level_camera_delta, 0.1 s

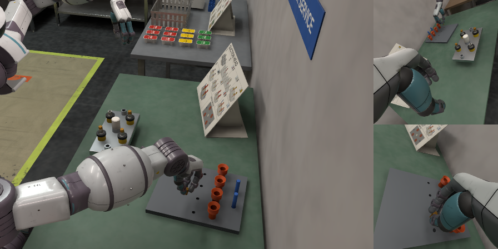R 52 878 845, 0 100 0, 66 0 75, 3, tips 21 46 153, 34 68 155, 9 70 154. L -256 677 1570, 0 100 0, -62 0 78, 50, tips 21 -23 153, 30 -93 155, 6 -94 154. Base. Camera 981, 4 59 81, 100 -6 0

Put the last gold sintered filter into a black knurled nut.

R467475541500511500497t501511497i499494498m500494498 L500500500500500500499t500500500i500500500m500500500 B500500500
